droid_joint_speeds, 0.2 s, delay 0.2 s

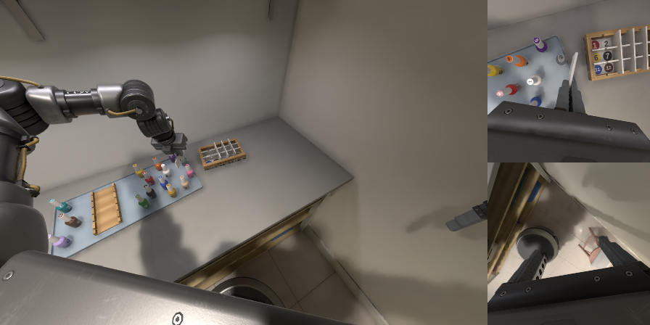R joints -15 116 12 120 -73 19 129, 364 -518 229, 0 0 -100, 0 -100 0, 110. L joints 102 50 -108 109 -72 -14 -22, 562 365 140, 33 6 -94, 18 -98 0, 3. Torso joints 725. Base. Head 10 48. Camera 128 14 619, 66 12 -74, 17 -98 0

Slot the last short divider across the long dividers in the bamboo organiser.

[0.00, 0.00, 0.00, 0.00, 0.00, 0.00, 0.00, 0.00, -0.19, -0.73, -0.03, -1.02, 0.00, 0.15, 0.37, 1.00, -0.001, 0.000, 0.000, 0.00, 0.00, 0.00]
